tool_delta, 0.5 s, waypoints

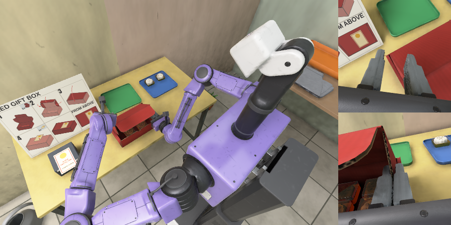R -71 833 624, -61 12 78, 79 1 61, 6. L -266 719 514, -18 68 71, 97 23 3, 33. Base. Camera 940, 3 80 60, 100 -4 0

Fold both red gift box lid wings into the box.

R500499500500500500494 L539585511465479529515 B500500500
